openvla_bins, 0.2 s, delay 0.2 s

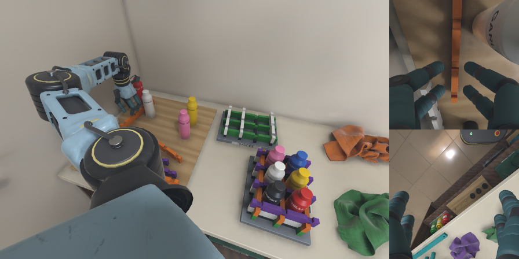R 423 331 77, 0 71 71, -47 -62 62, 112, tips 19 -66 131, 19 66 131, -19 66 131, -19 -66 131. L -289 -92 793, -3 70 72, 88 35 -31, 25, tips 18 20 131, 19 -21 131, -19 -20 131, -19 20 131. Base. Head 62 45. Camera 1452, 0 -71 -71

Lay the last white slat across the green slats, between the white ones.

128 128 128 128 128 128 255 128 128 128 128 128 128 128 128 128 128 128 128 122 135 119 134 116 134 58 128 128 128 128 128 128 128 128 128 128 128 128 128 128 128 128 128
